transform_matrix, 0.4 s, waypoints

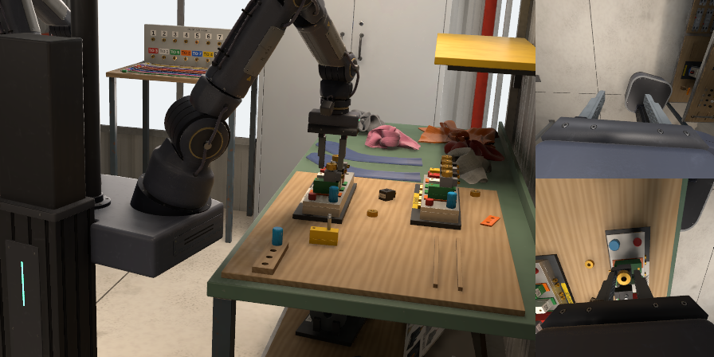R 377 -370 129, 0 0 -100, -24 97 0, 32. L 336 359 168, 0 1 -100, 18 -98 -1, 70. Base. Camera -1214 -973 562, 87 42 -27, 44 -90 4
right matrix: -0.970 -0.245 0.001 0.377 -0.245 0.970 0.003 -0.370 -0.002 0.002 -1.000 0.129; gripper: 0.032
left matrix: 0.984 0.179 -0.002 0.336 0.179 -0.984 0.009 0.359 0.000 -0.009 -1.000 0.168; gripper: 0.070
base: 0.000 0.000 0.000

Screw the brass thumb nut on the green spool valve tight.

right matrix: -0.849 -0.528 -0.002 0.378 -0.528 0.849 0.002 -0.370 0.001 0.003 -1.000 0.129
left matrix: 0.984 0.180 -0.002 0.336 0.180 -0.984 0.010 0.359 0.000 -0.010 -1.000 0.168
